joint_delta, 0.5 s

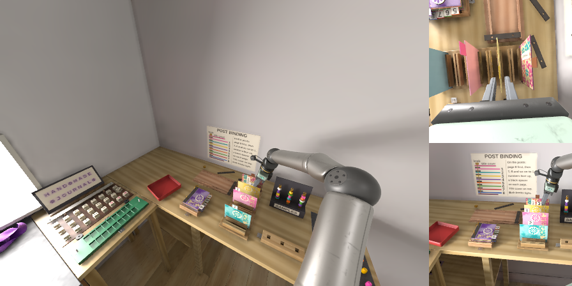R joints 53 48 49 84 -22 54 -61, 627 -183 143, 20 23 -95, 81 -58 3, 18. Torso joints 475. Base. Camera 23 139 736, 88 -11 -46, -12 -99 0

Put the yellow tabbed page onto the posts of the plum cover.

R491524482512487465500500 B500500500
